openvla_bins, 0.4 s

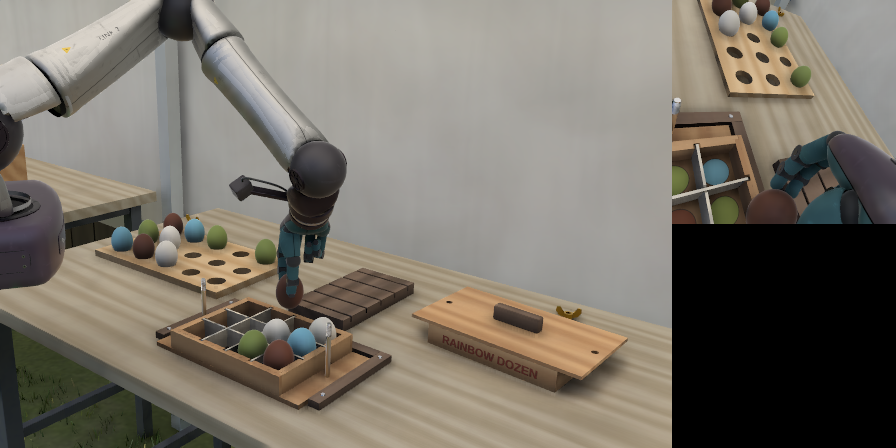R -73 90 1108, -9 95 28, -14 -29 95, 37, tips 15 19 124, 24 71 126, 6 72 125, -10 42 56, -22 42 51. Base. Camera 515, 3 -96 -29

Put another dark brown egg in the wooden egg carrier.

133 139 120 129 128 129 59 128 128 128 128 128 128 128 128 128 128 128 128 128 128 128 128 128 128
